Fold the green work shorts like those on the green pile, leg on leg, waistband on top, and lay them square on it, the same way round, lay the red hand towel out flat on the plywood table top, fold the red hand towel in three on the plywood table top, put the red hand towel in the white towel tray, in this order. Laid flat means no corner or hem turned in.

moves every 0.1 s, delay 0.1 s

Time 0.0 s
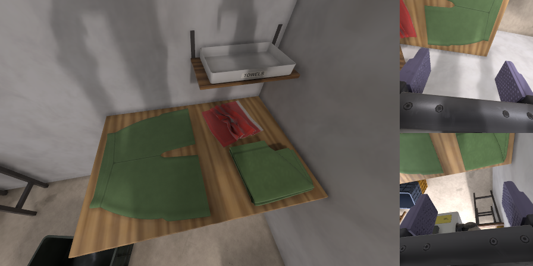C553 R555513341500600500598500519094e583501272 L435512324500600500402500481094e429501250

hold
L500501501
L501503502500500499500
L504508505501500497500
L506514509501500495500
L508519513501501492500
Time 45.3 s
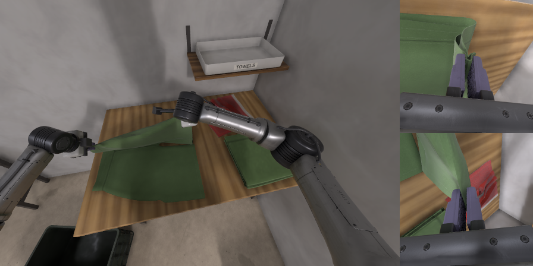C553 R486608352488579560485438577007e569592305 L380636333492591542482458589009e369603234

R504509482499500499500 L501503492
R505508478498500499500e509504498 L502503490
R505508476e509504498 L502503490
R505510476498500500500 L502503490
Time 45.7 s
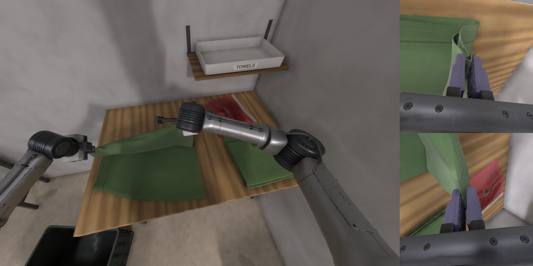C553 R488612344488580559484440579007e572595304 L381638329492590542482457589009e367604230

R505512476497500500500 L502505489499500500500
R505513475496500499500 L502505488498500499500
R505515474495500499500 L502506488497500499500
R505517473495500499500 L502507488497500500500
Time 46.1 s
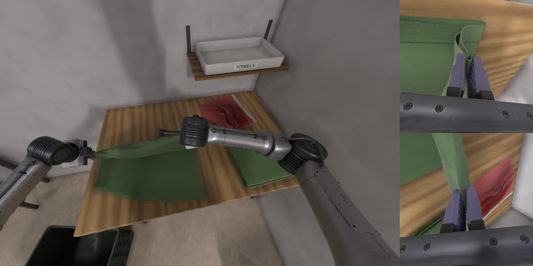C553 R490619332489583554484445582006e575599303 L382640324492591540482460590009e366604226

R505518474495500499500 L503508488497500500500
R505520475495500499500 L503508488498500499500
R505521476494500499500 L502508488497500499500
R505523476493500498500 L502509488495500499500
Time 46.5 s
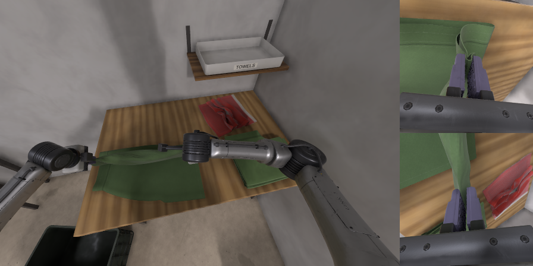C553 R492626322490587549483450585006e577605301 L383643319493593537482463591009e365604223

R504524478492500498500 L502510489494500499500
R504525480492500498500 L502510489495500499500
R504526481492500498500 L502509489495500499500
R504525481492500499500 L502510490494500499500
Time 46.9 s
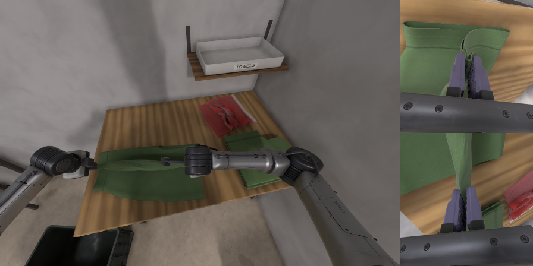C553 R494637312493592538482461590006e578612297 L384648314494595529481470594009e364605222

R503523483492500499500 L502510491494500499500
R503522486492500498500 L502510492494500499500
R503521487491500498500 L501509493493500499500
R503520487491500498500 L501509494493500498500
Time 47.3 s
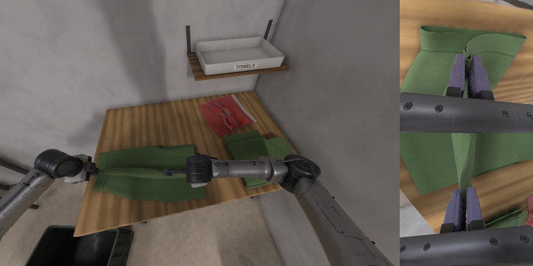C553 R496647305495596527481473594006e579618294 L385652310496598520481479596009e365606222

R503519489491500498500 L501509494493500498500
R502518490491500498500 L501509494493500499500
R501516492491500498500 L501507495493500499500
R501514493491500498500 L501507496493500499500
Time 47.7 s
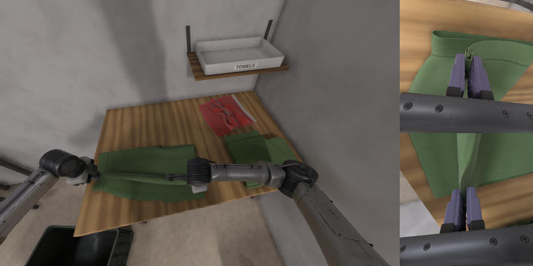C553 R497655300498599513481486597006e579622292 L385656307498600510481490598009e366607224

R501512495491500498500 L500507497493500499500
R501510495491500499500 L500506498494499499500
R501506497
L500501499499500500500
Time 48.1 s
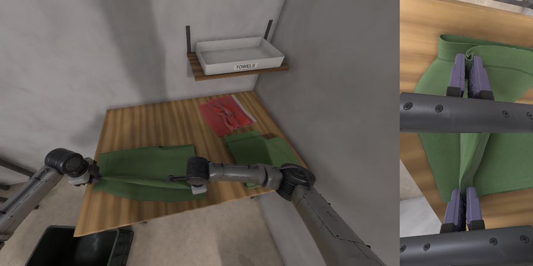C553 R497660298499600500480499598006e578624291 L386659306500600500480500598009e368608226

L500500499
hold
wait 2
R501501498500500499511 L500501498500500500510
R501502495500500499527 L501503495500500500524
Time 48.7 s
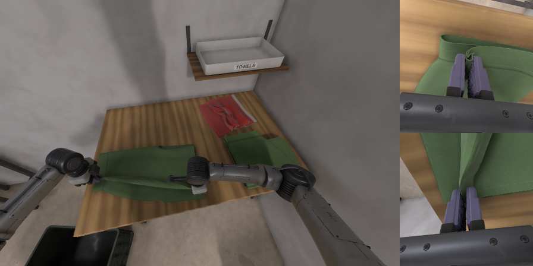C553 R497661298500600500481499598006e578624291 L386659306500600500480500598009e367608226

R501502492 L501503493
R502502491499500500540 L502503491500500500540
R503503490499500500540 L502503490500500500540
R502503490500500500500 L502504490500500500533e495496492
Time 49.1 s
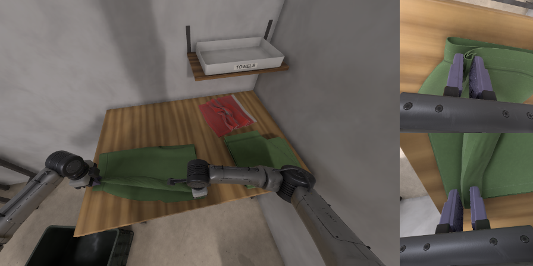C553 R498661295500600500481500598023e579625290 L386660303500600500480500598022e366608223

R502503488e503501499 L502504489
R503503487 L502504487
R504504485 L503504485
R504504483 L504504483
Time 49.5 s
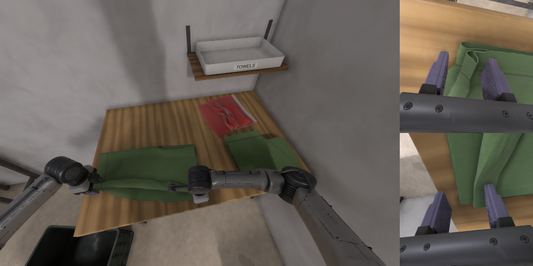C553 R499663289500600500481500598050e581626289 L387662297500600500480500598050e364607219

R503503483 L503503483
R502503484 L503502484
R503502486 L503501485
R503501488 L503501485
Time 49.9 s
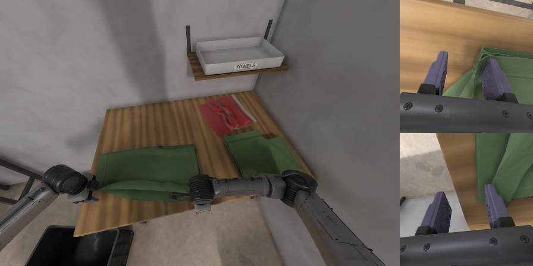C553 R500664282500600500481500598050e582628287 L389663290500600500480500598050e362605213

R502500489 L503501485
R502500490 L503500487
R501500494 L502499493
L501500498
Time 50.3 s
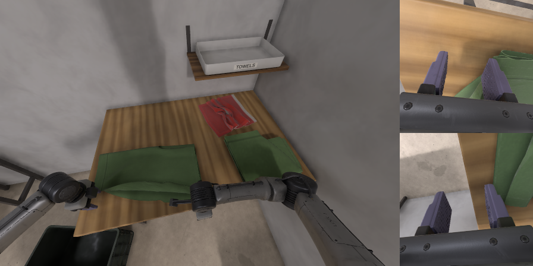C553 R501664278500600500481500598050e582630286 L390663284500600500480500598050e360604209

hold
hold
hold
hold
hold
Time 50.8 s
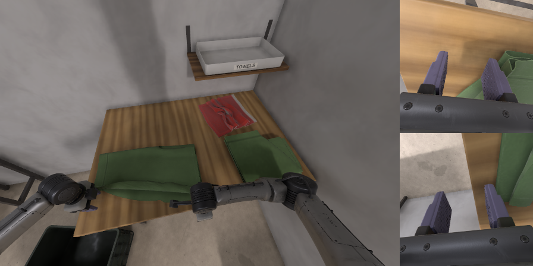C553 R501664277500600500481500598050e582630286 L390663284500600500480500598050e361604209

hold
R499491501e498490508 L502491501
R498483501e497481514 L504482502
R497483504e496484512 L507482503
R495488506500500500508 L512487505500500500507
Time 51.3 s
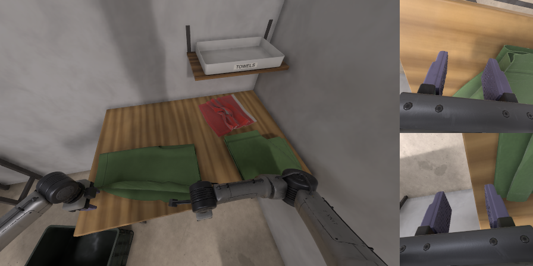C553 R501660278500600500481500598050e581624290 L391658285500600500480500598050e360603210

R491494508500503500500 L520494507500502500500
R486498513500506500515 L527498511500505500515
R480500520500508500500 L537500517500506500500
R475500525500508500523 L544501521500506500515
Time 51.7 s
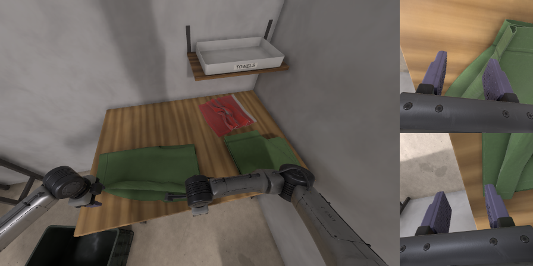C553 R496658283500600500486500599052e575623292 L401656289500600500485500599062e364607219

R473500527500508500500 L547502523500506500500
R474500525500508500514 L546502522500505500508
R479500520500508500500 L538502517500505500500
R486500514500508501500 L528502513500505500500
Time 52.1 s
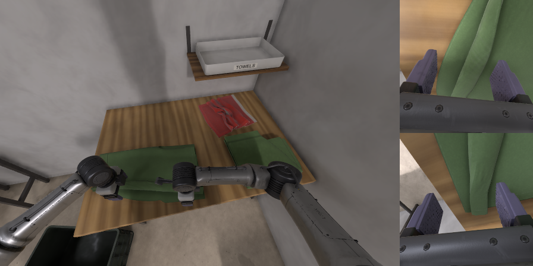C553 R485658294501600500499500600080e564622293 L421657298500600500493500600080e374614233

R493503509501505501500 L517506507500504500500
R497508505 L511510504
R499512502 L506514502
R500514501 L503515501
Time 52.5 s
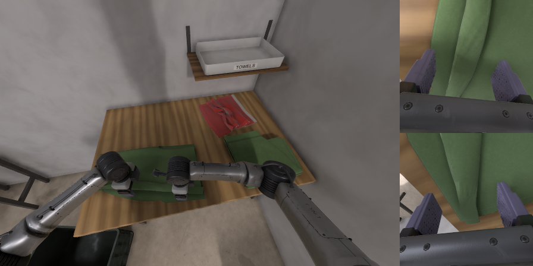C553 R482660297500600500505500600080e563623293 L428660301500600500498500600080e378617237

R500510500 L502510500
L501504500
hold
hold
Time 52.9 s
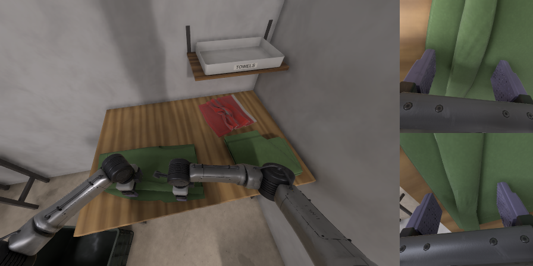C553 R482663297500600500505500600080e563624292 L429663302500600500498500600080e379618237

R500503500 L500503499
R500506499 L500506498
R500506497 L500506498
R500504496 L500504497
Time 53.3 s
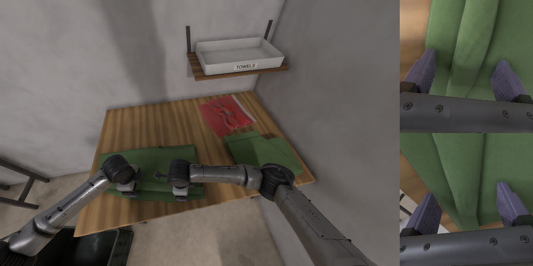C553 R482665297500600500505500600080e563625292 L429665301500600500498500600080e379619236

R500502496 L500502496
R500501495 L500501495
R500500493 L500500493
R500500491 L500500491
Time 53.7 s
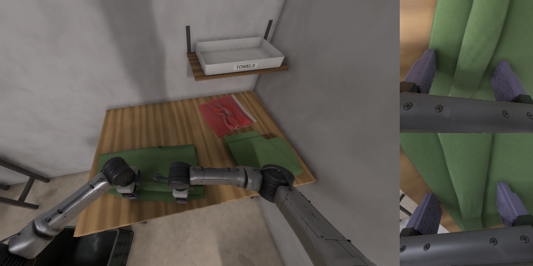C553 R482666295500600500505500600080e563626291 L429666299500600500498500600080e378619235

R500500489 L500500489
R500500489 L500500488
R501500487 L501500487
R501500486 L501500485
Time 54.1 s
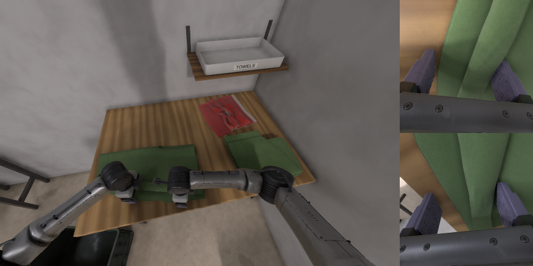C553 R482666290500600500505500600080e563627290 L429666294500600500498500600080e376619232

R501500485 L501501483
R500500484 L501501484
R500500489 L501500490
hold
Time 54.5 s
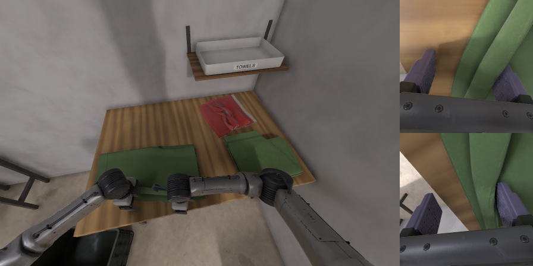C553 R482666284500600500505500600080e563629289 L429666288500600500498500600080e374619228

R501500501
hold
hold
hold
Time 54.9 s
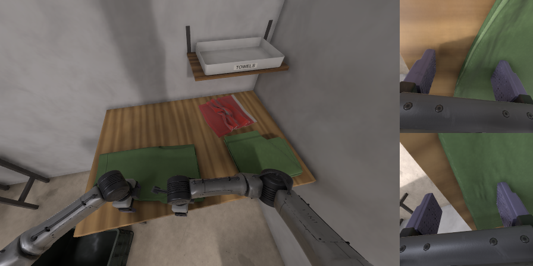C553 R482666284500600500505500600080e563629289 L430666287500600500498500600080e374619228

hold
hold
R500493500 L496494500500502500500
R500487500 L491489501500504500500
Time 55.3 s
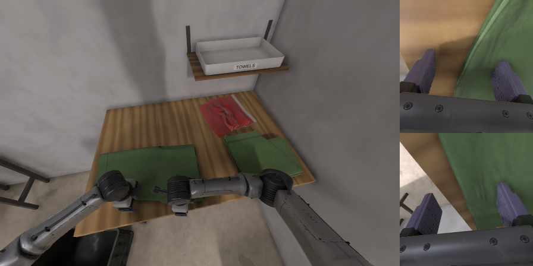C553 R482665284500600500505500600080e563629289 L429665287500600500499500600080e373618228

R499484500e498491506 L487489502500506500500
R499485500e498486510 L483493503500506500500
R499485500500503500500e498482512 L476497505500506500500
R499485501500506500500e498480513 L468499507500507500500
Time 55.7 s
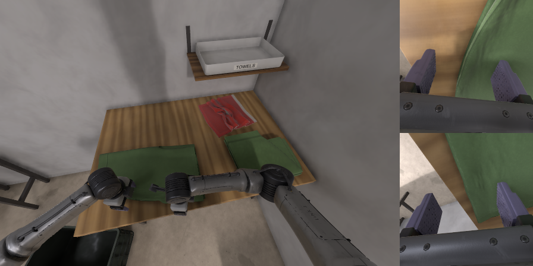C553 R482658284500600501506499600080e563623293 L421662289500600500508500600080e370614225

R498485501499508500500e497480512 L459499509500508500500
R497486500499508500500e496486508 L455500509500508500500
R497487500500508500500e495490505 L461500508500507500500
R497489500500508500500e496490505 L472501505500507500500
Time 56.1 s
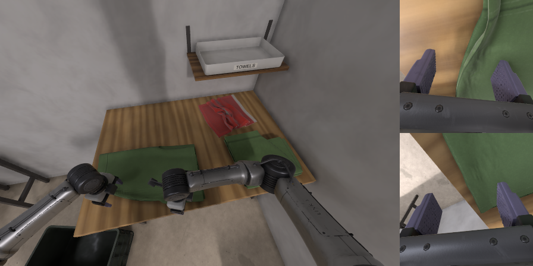C553 R481652284500600500518500598080e561616297 L404662293500600500520500598080e366608221

R498492500500508500500e496490505 L485505502
R498494500500508500500e497492504 L494510500
R498495500500509500500e497496502 L498509496
R498495499500509500500e497499500 L498504493
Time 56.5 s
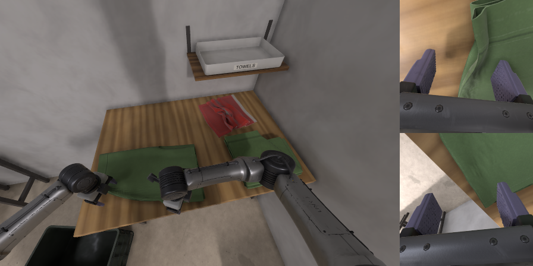C553 R480648284500600500531500595080e560613298 L399664293500600500523500597080e365608219

R498496499500509500500e497497501 L497501488
R497496499500509500500e497494503 L497501484
R497496500500509500500e497492504 L498501481
R498496500500509500500e497492503 L498501479
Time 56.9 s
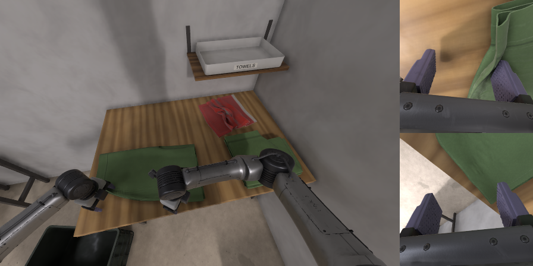C553 R479646284500600500544500590080e558611299 L398665286500600500523500597080e362606214

R498496500500509500500e498495502 L498501480
R498497499500509500500 L497501482
R499498500500509500500 L497500486
R500499500500509500500 L497499491500501500500
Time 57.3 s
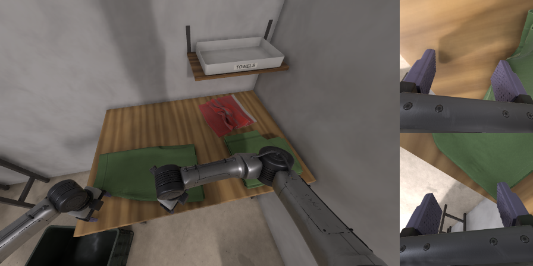C553 R478645283500600500556500583080e558610300 L397665278500600500523500597080e360603207

R500500500500508500500 L496495496500504500500
R500500500500506500500 L496490498500506500500
R500500500500505500500e500497501 L496483500500507500500
R500500500500505500500e500493503 L496477501500508500500
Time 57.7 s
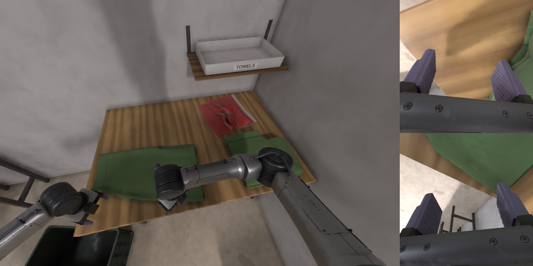C553 R478645283500600500564500577080e558610300 L395661277500600500531500595080e359600206

R500500501500505500500e500492503 L497472502500508500500
R500500501500505500500e500493503 L497471503500507500500
R500499500e500495502 L498482502
L499495501
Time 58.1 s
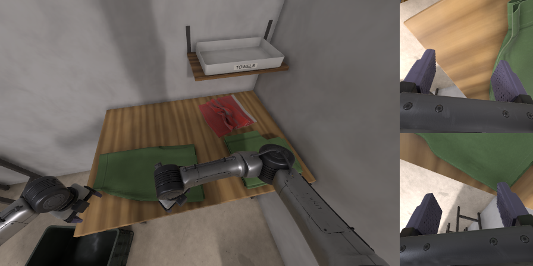C553 R478645284500600500569500573080e558607301 L394650278500600501540499592080e357596205

hold
hold
L500500500 B501500501
B507500508
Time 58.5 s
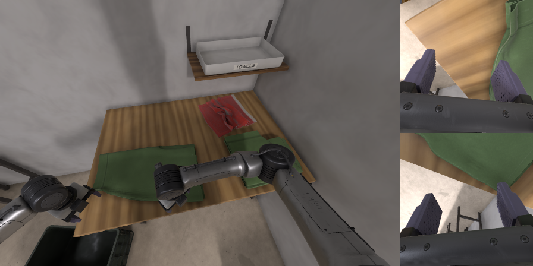C553 R478645283500600500569500573080e558607301 L394650278500600501540500592080e357596205

B518500521
L499499502500501500500 B531500536
R498499504 B542500549
L498499504500500500500 B552498559
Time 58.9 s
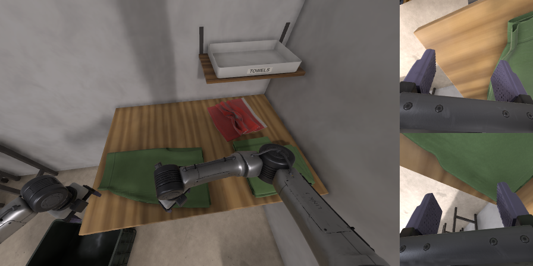C553 R478645283500600500569500573080e557607301 L394650278500600500540500592080e357596205

B558495566
L501500501 B561492570
B561488571
B558486568
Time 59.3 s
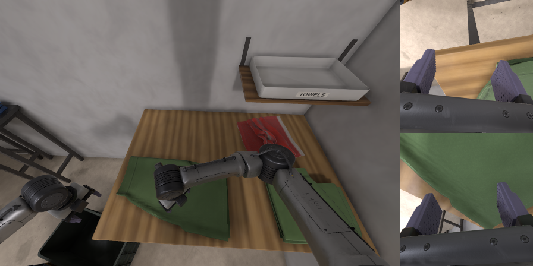C553 R478645284500600500569500573080e558607301 L394650278500600500540500592080e357596205

B551485562
B542485552
B531487540
L500501497 B520491526
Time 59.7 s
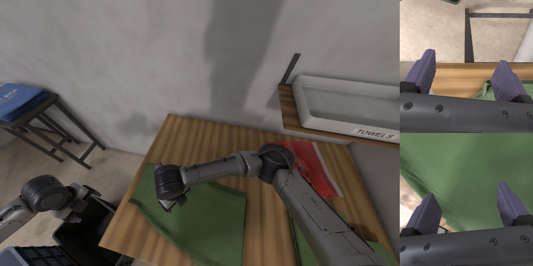C553 R478645284500600500569500573080e558607300 L394650278500600501540499592080e357596205

B508496511
hold
hold
hold
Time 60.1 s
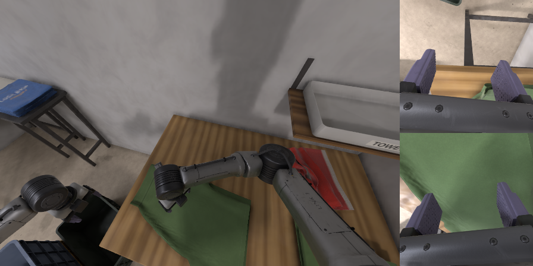C553 R478645283500600500569500573080e558607301 L394650278500600500540500592080e357596206

hold
hold
hold
hold
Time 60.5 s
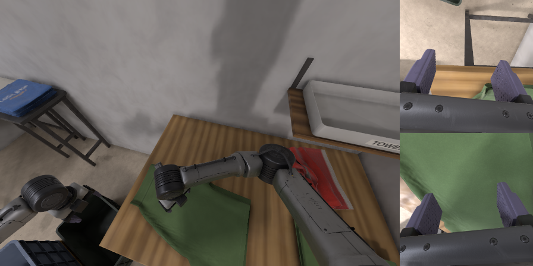C553 R478645283500600500569500573080e558607301 L394650278500600500540500592080e357596205

hold
L504501503500502499500
L510504506499506497500
L518506510499510495500e504505515
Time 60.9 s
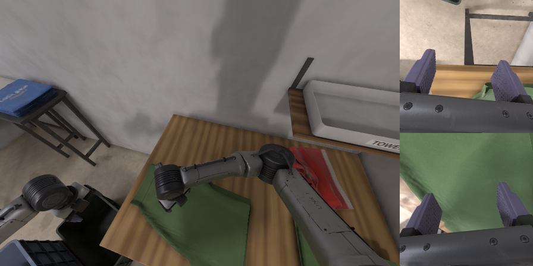C553 R478645283500600500569500573080e558607301 L396651279502600500544499590080e358597207

L525507514499513493500e505503521
L532508518499517492500e508503529
L537508521499521491500e511503536
L542506524499524491500e514500542
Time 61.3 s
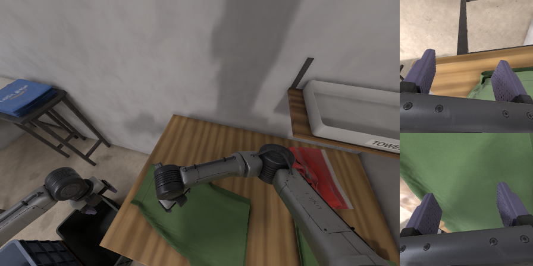C553 R478645283500600500569500573080e558607301 L409655286513599496565495576080e361599219

L545504525499527491500e517496546
L545502525500529492500e519491547
L543499525501529493500e522484549
L540497525502528495500e524478548
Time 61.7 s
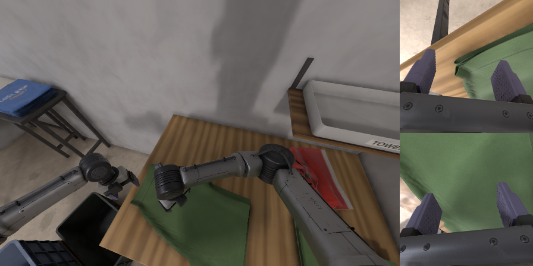C553 R478645283500600500569500573080e558607301 L429656297522597487589486543080e370595240

L534495525502528497500e526474545
L528493524502527499500e528470542
L522490523503525501500e528467537
L516489522504522502500e526466530
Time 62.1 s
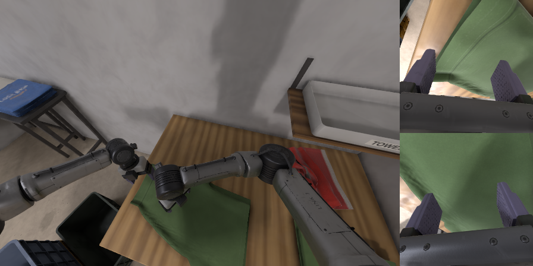C553 R478646283500600500569500573080e558608301 L443653309516597483599484499080e382582258

Re500499500 L510489521504519503500e526466526
Re500500501 L506489520503516504500e524468521
L503489517503513504500e520474515
L501490514503509503500e515480510
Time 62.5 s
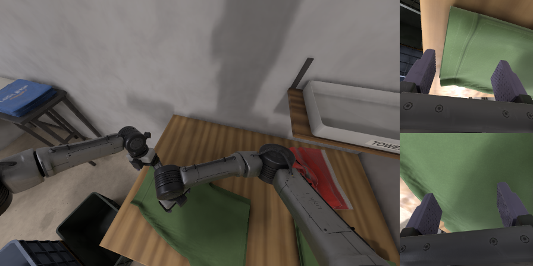C553 R478645283500600500569500573080e558607301 L445648317508598484597489477080e392569268

L499492510502506502500e511485507
L499496505501504501500e507490504
Le503497502
hold
